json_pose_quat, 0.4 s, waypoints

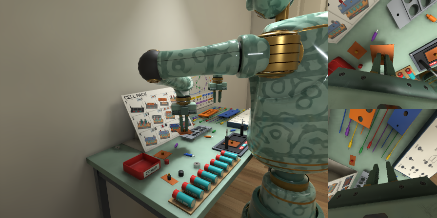R 420 -382 157, 1 0 -100, -79 -62 0, 22. L 416 79 106, -1 0 -100, -83 -55 0, 11. Base. Camera 21 779 388, 57 -79 -22, -82 -58 -5
{"right": {"position": [0.420, -0.382, 0.157], "rotation": [0.001, 0.900, -0.437, 0.004], "gripper": 0.022}, "left": {"position": [0.416, 0.079, 0.106], "rotation": [0.001, 0.881, -0.474, -0.003], "gripper": 0.011}, "base": [0.000, 0.000, 0.000]}

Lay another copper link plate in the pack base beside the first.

{"right": {"position": [0.420, -0.383, 0.157]}, "left": {"position": [0.327, -0.019, 0.098], "rotation": [0.004, 0.753, -0.658, -0.001], "gripper": 0.000}}
